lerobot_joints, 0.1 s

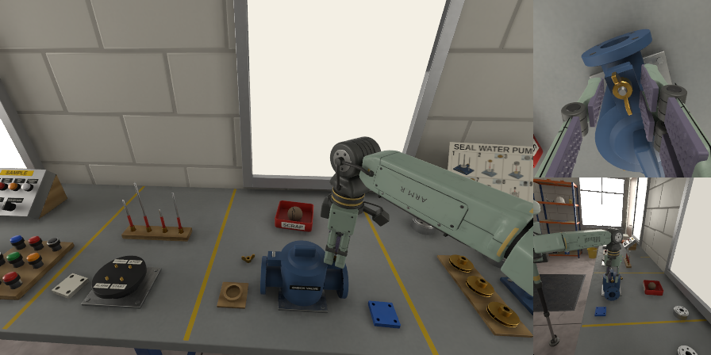R joints 72 111 -83 105 -68 91 144, 676 -132 937, 0 0 -100, -94 33 0, 34. Torso joints 610. Base. Camera 247 6 1367, 88 6 -48, 6 -100 0
{"j1.pos": 72.4, "j2.pos": 110.8, "j3.pos": -82.6, "j4.pos": 105.1, "j5.pos": -67.9, "j6.pos": 91.2, "j7.pos": 143.8, "grip.pos": 28, "t1.pos": 610.3, "forward.pos": 0.0, "left.pos": 0.0, "turn_left.pos": 0.0}

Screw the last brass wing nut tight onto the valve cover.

{"j1.pos": 72.4, "j2.pos": 111.3, "j3.pos": -82.1, "j4.pos": 104.6, "j5.pos": -67.2, "j6.pos": 91.7, "j7.pos": 143.6, "grip.pos": 28, "t1.pos": 610.3, "forward.pos": 0.0, "left.pos": 0.0, "turn_left.pos": 0.0}
